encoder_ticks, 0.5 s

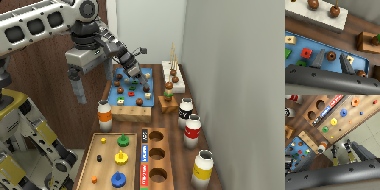R joints 111 25 -92 77 -70 97 -113, 497 -100 261, 1 9 -100, -24 -97 -9, 110. L joints 79 61 -92 106 -133 68 76, 534 324 52, 54 20 -82, 35 -94 0, 45. Torso joints 393. Base. Camera 743 -558 551, -21 82 -53, 97 25 0
3314,2335,1000,2920,1251,3146,764,110,2947,2737,998,3249,534,2825,2914,45,393,0,0,2048

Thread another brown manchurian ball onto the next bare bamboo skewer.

3314,2335,1000,2920,1251,3146,764,110,2907,2724,988,3226,495,2791,2936,45,393,0,0,2048
